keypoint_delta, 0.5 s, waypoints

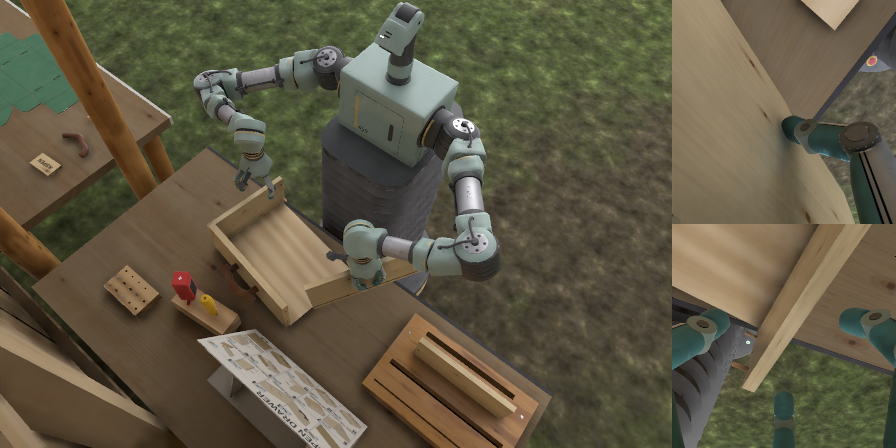R -212 1209 872, 0 100 0, -67 0 74, 90, tips 0 -53 146, 46 27 147, -46 26 147. L 113 1247 577, 15 99 2, -30 3 95, 21, tips 0 6 143, 16 -19 151, -17 -19 151. Base. Camera 2141, 2 86 52, 100 -2 0

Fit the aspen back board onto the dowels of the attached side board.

R500500500502500497496500504t500500500i500500500m500500500 L466514620512499492462504502t500473478i499519497m501518497 B500500500
